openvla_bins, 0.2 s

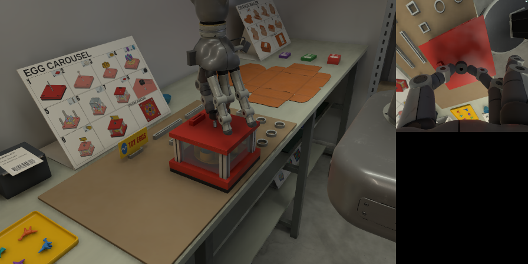R 42 -56 807, 5 88 47, 48 39 -79, 24, tips 0 -26 176, 30 105 172, 0 21 178, -30 99 175. Base. Camera 1314, -4 -88 -48

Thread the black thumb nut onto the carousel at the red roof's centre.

128 135 131 128 128 128 16 128 128 128 128 128 128 128 128 128 128 128 128 128 128 128
